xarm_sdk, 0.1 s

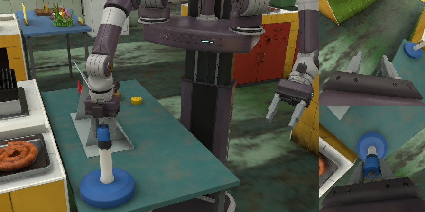R 563 -119 219, -2 0 -100, -25 97 0, 43. L 419 381 309, 74 -20 -64, -26 -97 1, 56. Base. Camera 1382 435 766, -83 -37 -42, -41 91 1
right.set_servo_cartesian([563.4, -119.2, 219.5, 179.8, -1.3, -165.7])
right.set_gripper_position(390)
left.set_servo_cartesian([419.3, 381.0, 308.7, 179.1, -49.9, -14.2])
left.set_gripper_position(503)
base.move(0.0, 0.0, 0.0)

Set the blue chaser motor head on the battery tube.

right.set_servo_cartesian([566.8, -119.1, 217.0, 179.9, -1.3, -195.2])
right.set_gripper_position(309)
left.set_servo_cartesian([420.4, 380.8, 308.4, 179.0, -49.8, -14.2])
base.move(0.2, 0.0, 0.0)
